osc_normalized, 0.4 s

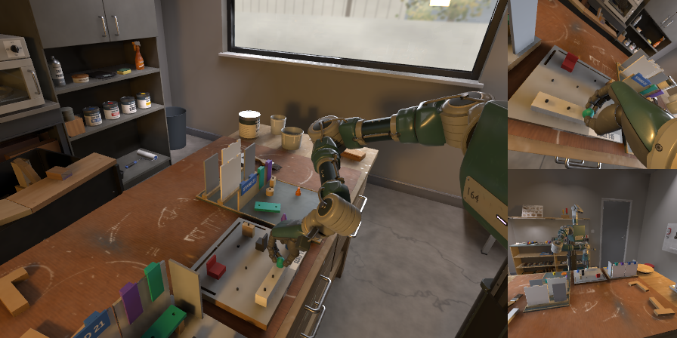R 448 -112 77, 6 -1 -100, 76 -64 5, 11, tips 15 34 124, 24 60 125, 6 58 125, -10 43 56, -22 42 51. Base. Camera 536 458 656, -2 -87 -49, -100 1 2

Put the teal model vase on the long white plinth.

[0.001, 0.001, 0.005, 0.000, 0.000, 0.000, 0.73, -0.014, -0.075, 0.021, 0.006, 0.063, 0.015, 0.001, 0.033, 0.008, 0.000, 0.000, 0.000, 0.000, 0.000, 0.000, 0.000, 0.000, 0.000]
